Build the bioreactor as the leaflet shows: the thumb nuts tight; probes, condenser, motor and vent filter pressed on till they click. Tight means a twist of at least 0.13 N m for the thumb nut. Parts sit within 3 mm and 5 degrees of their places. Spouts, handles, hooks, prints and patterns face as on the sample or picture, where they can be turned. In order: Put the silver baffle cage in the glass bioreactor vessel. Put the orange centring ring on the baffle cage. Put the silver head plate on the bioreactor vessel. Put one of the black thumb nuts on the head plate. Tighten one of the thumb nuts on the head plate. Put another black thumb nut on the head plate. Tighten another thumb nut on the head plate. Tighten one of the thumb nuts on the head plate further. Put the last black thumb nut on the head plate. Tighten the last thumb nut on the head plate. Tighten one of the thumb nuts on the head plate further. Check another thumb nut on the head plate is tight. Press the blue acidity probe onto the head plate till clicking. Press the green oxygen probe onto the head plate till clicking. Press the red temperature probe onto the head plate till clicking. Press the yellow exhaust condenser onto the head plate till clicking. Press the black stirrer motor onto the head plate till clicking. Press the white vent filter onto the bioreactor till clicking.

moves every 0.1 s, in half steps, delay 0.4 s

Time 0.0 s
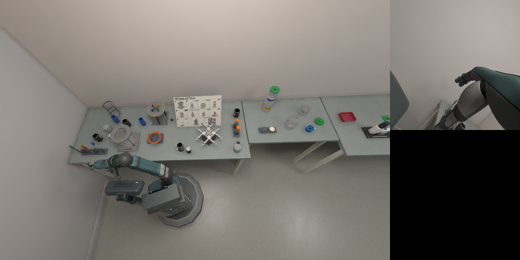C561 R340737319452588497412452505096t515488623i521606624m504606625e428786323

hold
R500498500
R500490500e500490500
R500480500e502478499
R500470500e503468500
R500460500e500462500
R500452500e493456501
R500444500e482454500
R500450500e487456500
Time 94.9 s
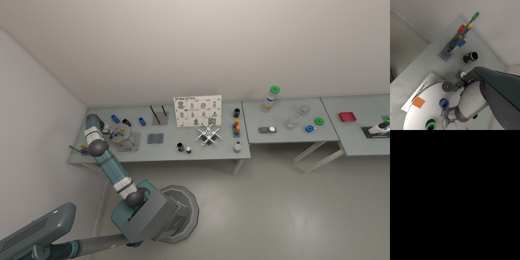C561 R306789408553585503416552514028t515517624i515577626m507544574e352701337

R500484500501500502500
R498466494504500502500
R496448477511498509500
R492438457519498516500
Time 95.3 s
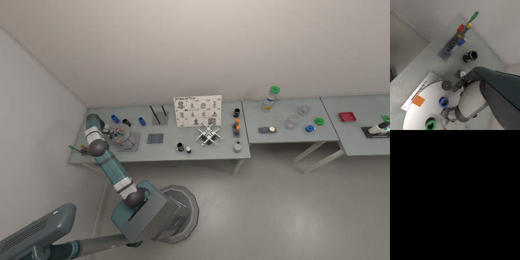C561 R306789408553585503416552515028t515517624i515576626m507544574e352701337

R488436431524494519500
R484444414525492520500
R482452405524490522500
R479458402520488520500
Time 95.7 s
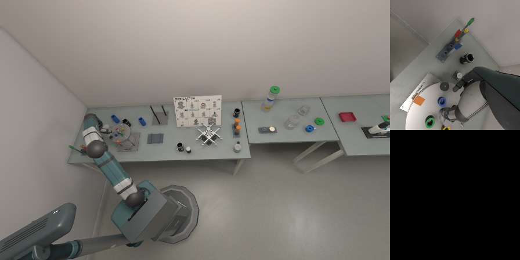C561 R306781405549587508414548517028t515517624i515576626m507544574e354696333

R478466398513486515500
R475472397508486512500
R475476397506486510500
R472478397506484510500
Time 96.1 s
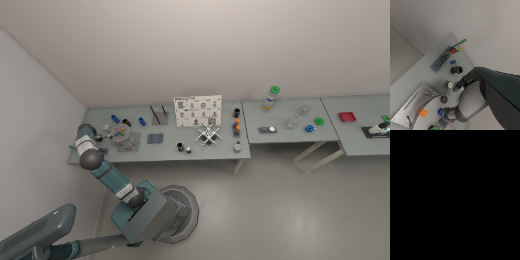C561 R303771391536590525407532519028t515517624i515576626m507544574e364679314

R462480401503482510500
R454484403502480509500
R458490402500480506500
R471496398497482503500
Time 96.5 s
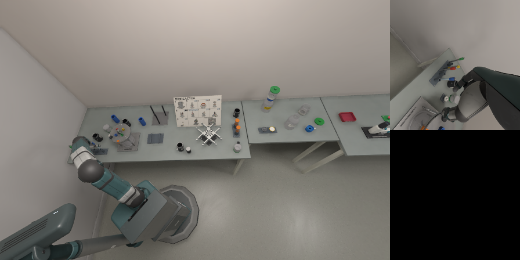C561 R297763367522590537402520510028t515517624i515576626m507544574e373671299

R481502395495482497500
R485508394492480491500
R488520403491482489500
R491530418492486491500
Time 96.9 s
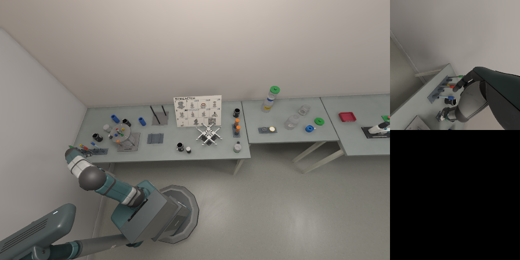C561 R290761350513590541401515498028t515517624i515576626m507544574e379669290

R491534447495490494500
R494532471496496495500
R497520487
R498508494499500498500
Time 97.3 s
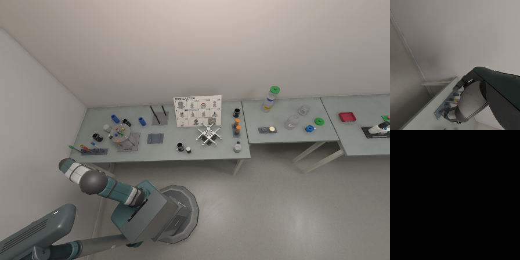C561 R287762329511592539403519484028t515517624i515576626m507544574e382668286

hold
hold
hold
hold
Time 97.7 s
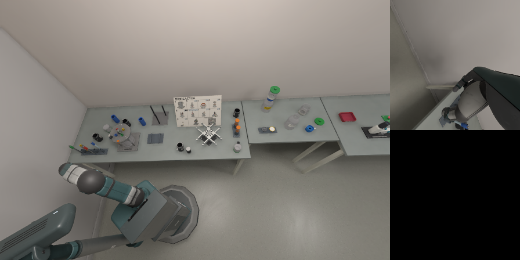C561 R286769322513592537405521479028t515517624i515576626m507544574e379669287

R500498500
hold
hold
R502500499
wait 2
B500500499
B500500496
B499500491
